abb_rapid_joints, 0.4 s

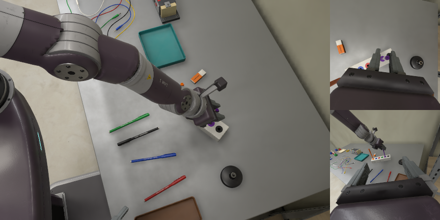R joints 50 60 38 128 -81 -84 137, 313 -149 1065, 78 60 -18, 60 -80 -5, 94. L joints -12 37 73 38 -122 9 -46, 592 102 945, 61 1 -80, 2 -100 0, 28. Torso joints 873. Camera 364 -160 1721, 10 37 -92, 96 -26 0
T_ROB_R: MoveAbsJ [50.1,59.9,38.0,127.7,-81.1,-84.4,136.8], vmax, fine, tool0;
T_ROB_R: g_MoveTo 94.0;
T_ROB_L: MoveAbsJ [-12.5,37.1,72.9,38.4,-122.4,9.4,-46.4], vmax, fine, tool0;
T_ROB_L: g_MoveTo 27.5;
Set_torso [873.2];

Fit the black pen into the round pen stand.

T_ROB_R: MoveAbsJ [50.3,59.9,38.1,127.7,-81.2,-84.3,136.7], vmax, fine, tool0;
T_ROB_L: MoveAbsJ [-12.7,32.9,75.1,40.5,-122.3,9.5,-46.2], vmax, fine, tool0;
